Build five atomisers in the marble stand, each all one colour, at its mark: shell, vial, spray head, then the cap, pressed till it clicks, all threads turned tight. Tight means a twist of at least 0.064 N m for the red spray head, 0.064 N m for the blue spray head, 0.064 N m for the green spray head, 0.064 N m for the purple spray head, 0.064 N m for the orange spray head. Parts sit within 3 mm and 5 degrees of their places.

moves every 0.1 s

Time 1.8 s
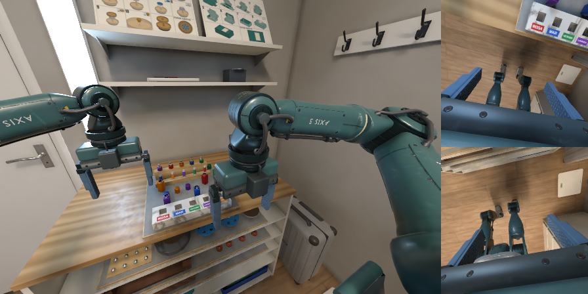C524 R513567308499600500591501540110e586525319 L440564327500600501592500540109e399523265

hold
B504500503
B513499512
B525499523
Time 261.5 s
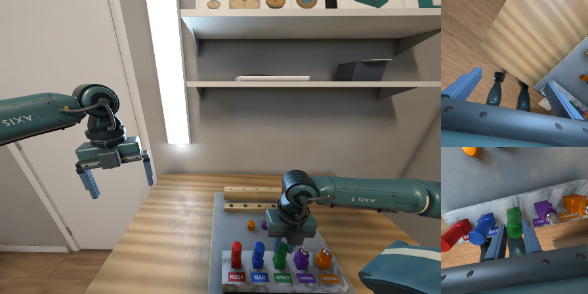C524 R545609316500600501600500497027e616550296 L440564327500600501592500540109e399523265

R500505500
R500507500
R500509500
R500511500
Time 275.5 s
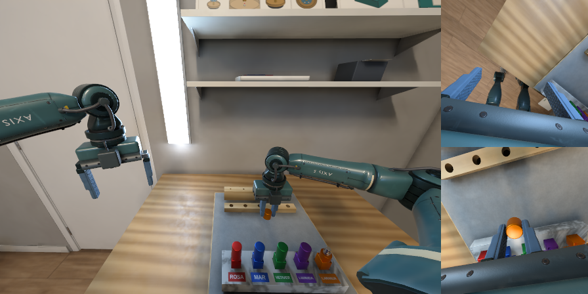C524 R544606343499600501600501497027e609552305 L440564327500600501592500540109e399523265

R537483470
R538489468
R539493467
R539496467e523493447
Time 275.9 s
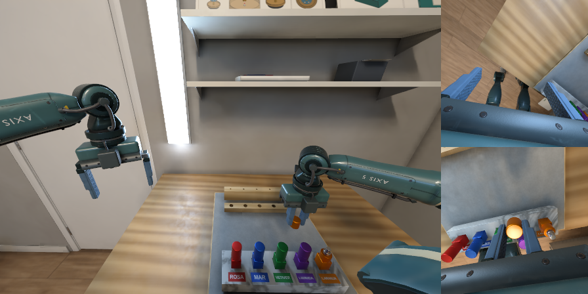C524 R561600329500600501600500498027e622547285 L440564327500600501592500540109e399523265

R537498469
R533501473
R524506480
R514509488
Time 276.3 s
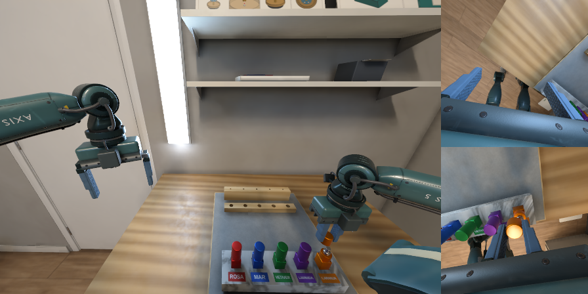C524 R575600317499600501600501498027e628545263 L440564327500600501592500540109e399523265

R506507495
hold
hold
hold
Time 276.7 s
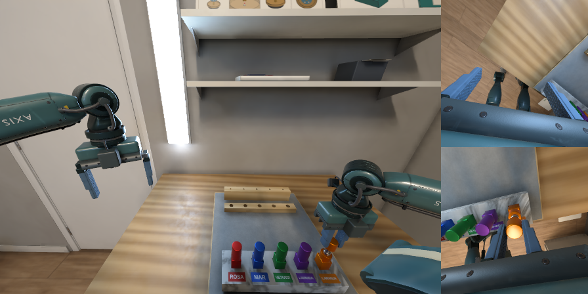C524 R577602315500600500600500498027e628544260 L440564327500600501592500540109e399523265

R500503500
R501506500
R501510500
R500512500
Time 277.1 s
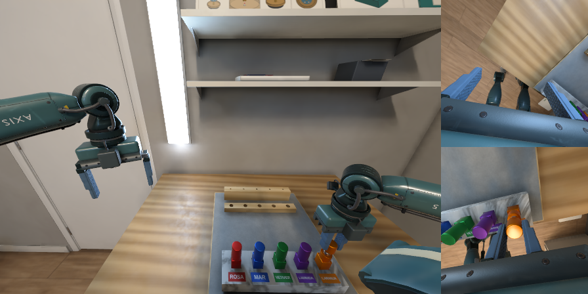C524 R577606315500600500600500498027e628544260 L440564327500600501592500540109e399523265

R499511500
R500509500
R500507500
R500506500
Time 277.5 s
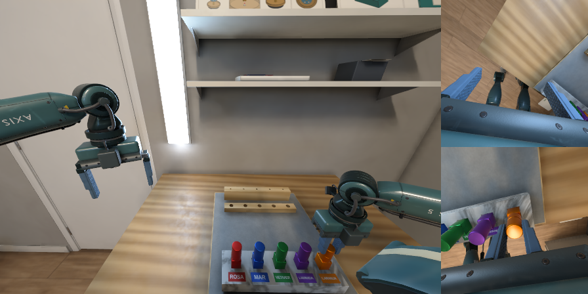C524 R577609315500600500600500498027e628543261 L440564327500600501592500540109e399523265

R500505500
R500507500
R500509500e499504503
R500511500
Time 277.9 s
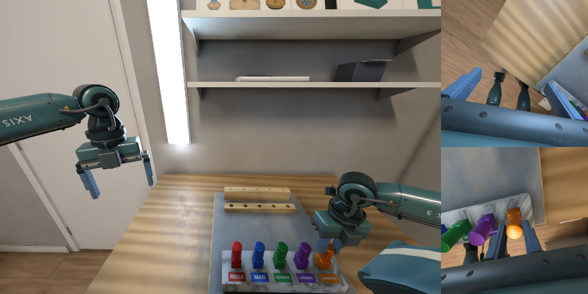C524 R577610316500600501600500498028e628544262 L440564327500600501592500540109e399523265

hold
hold
R500503500
R501500500
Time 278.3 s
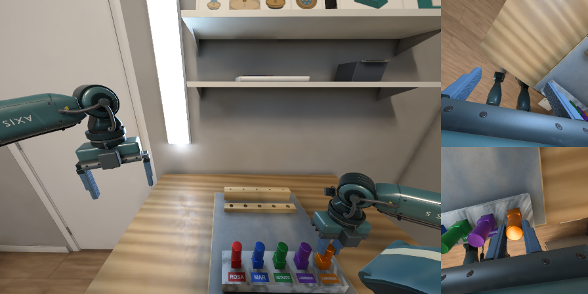C524 R577610316500600501600500498027e628544262 L440564327500600501592500540109e399523265

hold
R500500500
hold
hold
R500500500500500500510
